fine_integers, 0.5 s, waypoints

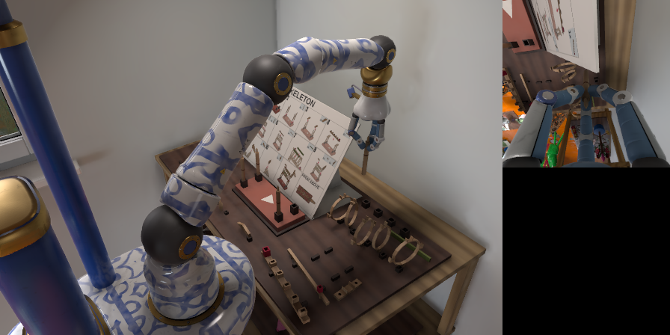R 649 11 253, 1 0 -100, 71 -70 0, 6, tips 0 -12 146, 10 6 146, -9 5 146. Base. Camera -136 -531 833, 48 66 -57, 78 -62 -6
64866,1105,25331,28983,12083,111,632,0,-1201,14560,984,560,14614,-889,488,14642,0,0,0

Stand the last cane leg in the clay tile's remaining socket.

54267,6400,24110,29011,12101,-10,0,0,-138,14002,-486,-291,13634,671,-375,13654,-1,0,0
